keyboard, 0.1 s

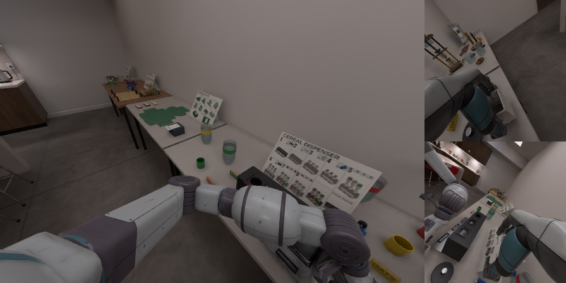R 569 319 171, -16 97 20, -58 -26 78, 60, tips 21 3 153, 21 112 154, 8 55 93. L 360 586 55, 0 100 1, -66 0 75, 85, tips 21 -5 153, 30 -110 155, 6 -111 154. Base. Camera 683, 0 56 83, 100 0 0

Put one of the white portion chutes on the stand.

L> f1 x1
